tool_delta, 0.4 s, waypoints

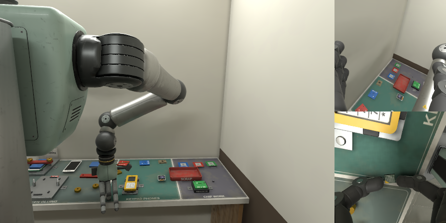R -229 500 732, 0 100 -1, 35 -1 -94, 16, tips 0 -18 128, 23 98 133, 0 16 130, -23 103 129. L -268 -17 897, 84 21 49, 52 -11 -85, 126, tips 0 76 145, 23 -74 147, 0 -74 147, -23 -74 147. Base. Camera 500, 0 20 98, 100 -2 0

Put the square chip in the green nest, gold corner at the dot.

R500500502500500500489t500504500i500504496m500493501r500500500 L500500500 B500500500
